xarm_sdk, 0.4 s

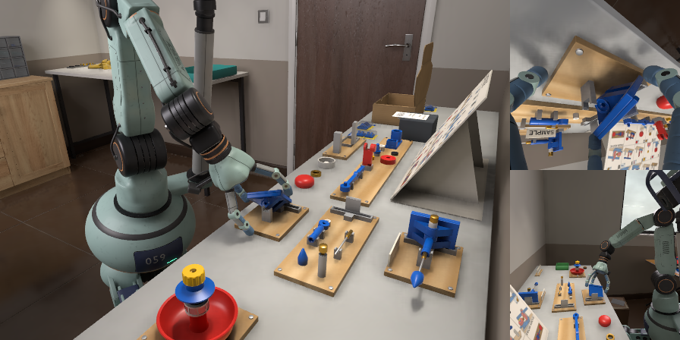R 374 136 826, 15 51 -84, -51 77 38, 117, tips 0 -66 147, 58 33 147, -58 33 147. Base. Camera 963 -249 1202, -78 50 -39, 55 84 -2
arm.set_servo_cartesian([374.3, 136.1, 825.7, 156.0, 22.5, -156.1])
arm.set_gripper_position(701)
arm.move_thumb(0.0, -66.1, 146.6)
arm.move_index(58.1, 33.4, 146.7)
arm.move_middle(-57.7, 33.2, 147.1)
base.move(0.0, 0.0, 0.0)

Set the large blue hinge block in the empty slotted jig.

arm.set_servo_cartesian([375.3, 138.1, 826.9, 154.8, 23.0, -156.1])
arm.set_gripper_position(703)
arm.move_thumb(0.0, -66.3, 146.5)
arm.move_index(57.6, 33.3, 146.5)
arm.move_middle(-57.5, 33.3, 147.0)
